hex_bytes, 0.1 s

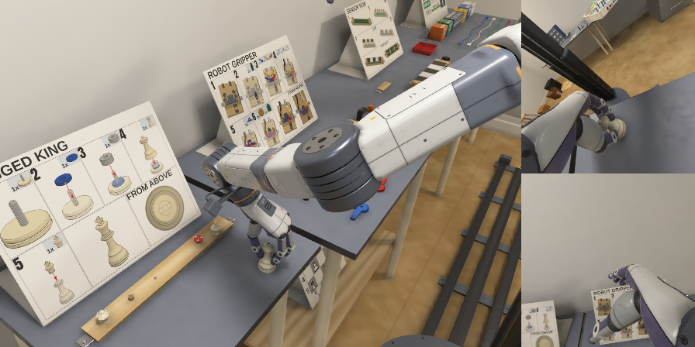R 133 226 1084, -68 66 -32, -53 -15 83, 96, tips 15 -12 123, 21 106 124, 4 106 125, -13 107 122, -28 104 102. L 39 682 686, 0 100 1, -94 -1 35, 16, tips 16 -32 123, 24 -63 125, 6 -63 123, -10 -41 60, -22 -40 55. Camera 719, 2 57 82, 100 -3 0

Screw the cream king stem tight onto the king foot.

8008008008008008000008008008008008008008008008008008008008008008008027FF7CD8038097E4D9080D80D800800800800800800800800800800800800800
